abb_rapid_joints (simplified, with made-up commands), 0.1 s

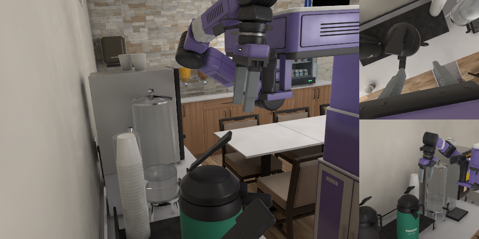R joints -5 119 -68 91 -65 113 -67, 606 362 1499, 13 -5 -99, -15 -99 3, 68. Torso joints 615. Camera 929 964 1650, -24 -93 -26, -96 27 -7
MoveAbsJ [-5.1,119.1,-68.2,90.8,-65.4,113.5,-66.9], v10, fine, tool0;
g_MoveTo 68.0;
Set_torso [614.9];

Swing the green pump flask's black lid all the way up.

MoveAbsJ [-12.4,119.5,-75.1,88.4,-69.8,111.2,-61.3], v300, fine, tool0;
